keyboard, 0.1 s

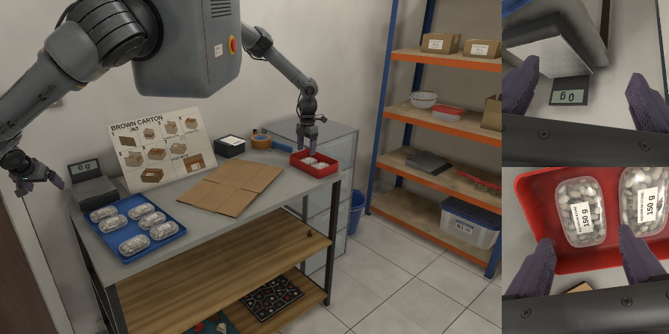R 232 633 1445, 0 100 0, 57 0 -82, 68. L -723 552 1024, -3 82 57, -100 0 -5, 94. Base. Camera 714, -2 44 90, 100 3 0

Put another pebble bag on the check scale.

R> a19 r1 s17
